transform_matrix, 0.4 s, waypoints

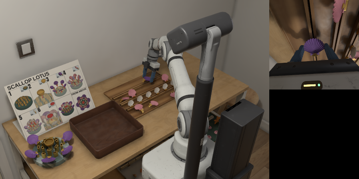R 684 -309 52, 0 24 -97, -100 4 1, 62. Base. Camera -575 844 1205, 62 -52 -59, -64 -77 0
matrix: -0.045 -0.999 0.004 0.684 -0.971 0.045 0.237 -0.309 -0.237 0.007 -0.972 0.052; gripper: 0.062
base: 0.000 0.000 0.000

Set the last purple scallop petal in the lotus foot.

matrix: 0.009 -1.000 0.028 0.675 -0.976 -0.003 0.217 -0.225 -0.217 -0.029 -0.976 0.092; gripper: 0.051
